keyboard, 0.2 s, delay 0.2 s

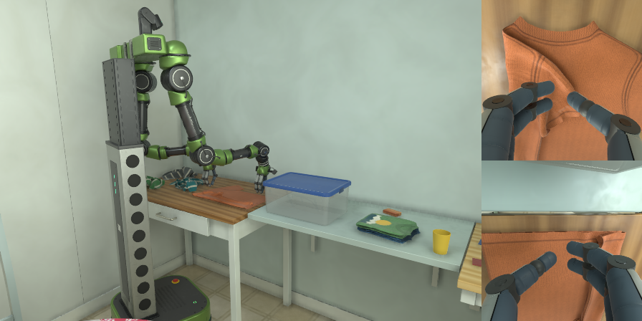R 97 551 1872, -16 97 -20, -49 -25 -83, 12, tips 0 -15 145, 12 14 147, -12 14 146. L -197 552 2046, 0 100 0, 63 0 78, 15, tips 0 15 144, 12 -17 145, -12 -18 145. Base. Camera 1400, 0 20 98, 100 2 0

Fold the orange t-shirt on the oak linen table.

R> z2 L> z9
